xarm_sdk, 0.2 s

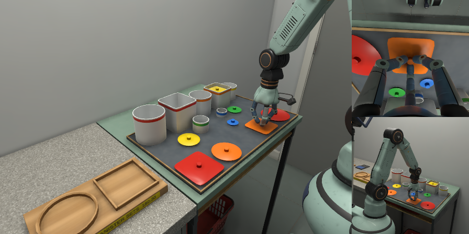R 312 -99 946, 1 -1 -100, 47 88 0, 13, tips 0 -15 147, 12 7 147, -13 8 147. Base. Camera -29 671 1393, 65 -59 -48, -68 -73 -3
arm.set_servo_cartesian([311.9, -99.3, 946.0, -179.8, 0.6, 152.2])
arm.set_gripper_position(81)
arm.move_thumb(0.0, -15.0, 146.9)
arm.move_index(12.2, 7.3, 147.1)
arm.move_middle(-12.9, 7.6, 147.3)
base.move(0.0, 0.0, 0.0)

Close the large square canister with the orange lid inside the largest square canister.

arm.set_servo_cartesian([311.9, -99.4, 945.6, -179.8, 0.6, 152.2])
arm.set_gripper_position(0)
arm.move_thumb(0.0, -6.0, 142.9)
arm.move_index(3.2, 2.3, 141.1)
arm.move_middle(-1.9, 0.6, 141.3)
base.move(-0.2, -0.1, 0.0)
